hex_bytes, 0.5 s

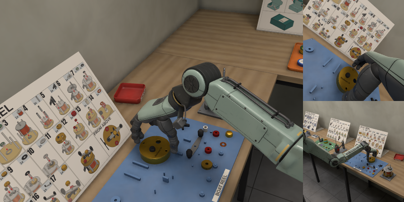R -33 594 602, 0 100 0, -87 0 49, 94, tips 20 0 149, 31 113 150, 8 113 150, -13 49 76. Base. Camera 635, -5 60 80, 100 8 0

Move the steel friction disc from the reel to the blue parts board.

7147AB71E80E7F18012DC8008008008008008008008008008017F580D800800800
